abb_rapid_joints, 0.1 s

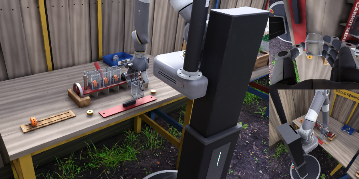R joints -23 39 -13 135 50 12 -48, 412 63 80, 0 0 -100, 100 9 0, 54, tips 0 -40 176, 30 38 178, 0 38 178, -30 37 178. Torso joints 899. Base. Camera -634 756 719, 74 -48 -47, -52 -85 4
MoveAbsJ [-23.0,39.4,-13.3,134.8,49.8,12.3,-47.7], vmax, fine, tool0;
g_MoveTo 54.3;
Set_thumb [0.0,-39.8,176.1];
Set_index [30.3,37.7,178.4];
Set_middle [0.0,37.8,178.4];
Set_ring [-30.3,36.9,178.1];
Set_torso [898.7];
Set_base [0.0,0.0,0.0];

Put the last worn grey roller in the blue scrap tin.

g_MoveTo 58.8;
Set_thumb [0.0,-42.2,176.1];
Set_index [30.3,38.6,178.4];
Set_middle [0.0,40.0,178.5];
Set_ring [-30.3,39.1,178.1];
Set_base [-0.1,0.0,0.0];
